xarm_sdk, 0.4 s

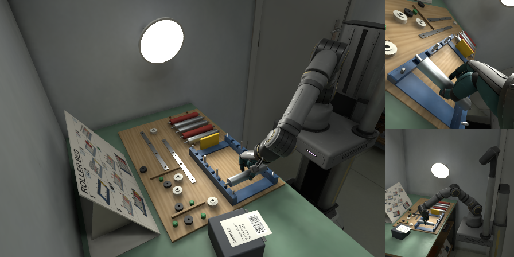R 483 101 64, 0 5 -100, 1 -100 -5, 13, tips 13 21 104, 13 57 105, 6 37 53. Base. Camera 902 542 647, -37 -74 -55, -88 47 -4
arm.set_servo_cartesian([482.7, 100.8, 63.5, -177.3, 0.0, 0.3])
arm.set_gripper_position(142)
arm.move_thumb(12.7, 21.2, 104.3)
arm.move_index(12.9, 57.4, 105.3)
arm.move_middle(5.7, 37.3, 53.3)
base.move(0.0, 0.0, 0.0)

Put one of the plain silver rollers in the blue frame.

arm.set_servo_cartesian([482.1, 100.2, 58.6, -177.1, -0.1, 0.4])
arm.set_gripper_position(5)
arm.move_thumb(14.7, 42.2, 97.5)
arm.move_index(15.7, 36.6, 98.4)
arm.move_middle(5.7, 37.3, 53.2)
